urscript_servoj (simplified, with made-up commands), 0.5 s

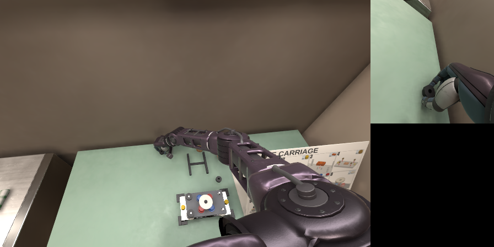R joints 43 24 -76 51 75 -23 -23, 541 -109 14, 0 -1 -100, 76 65 -1, 14, tips 13 20 104, 13 57 105, 5 37 63, -8 34 55, -18 33 50. Torso joints 859. Base. Camera 119 -36 754, 56 -27 -78, -44 -90 0
servoj([0.7516, 0.4247, -1.3227, 0.8825, 1.3130, -0.4083, -0.4081])
rq_move(211)
set_thumb([0.013, 0.020, 0.104])
set_index([0.013, 0.057, 0.105])
set_middle([0.005, 0.037, 0.063])
set_ring([-0.008, 0.034, 0.055])
set_little([-0.018, 0.033, 0.050])
set_torso([0.859])
set_base([0.000, 0.000, 0.0000])

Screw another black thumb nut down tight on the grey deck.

servoj([0.7651, 0.5266, -1.3179, 1.1177, 1.0133, -0.4840, -0.0145])
rq_move(255)
set_thumb([0.013, 0.032, 0.102])
set_index([0.014, 0.045, 0.102])
set_middle([0.005, 0.037, 0.060])
set_ring([-0.008, 0.034, 0.053])
set_little([-0.018, 0.033, 0.048])
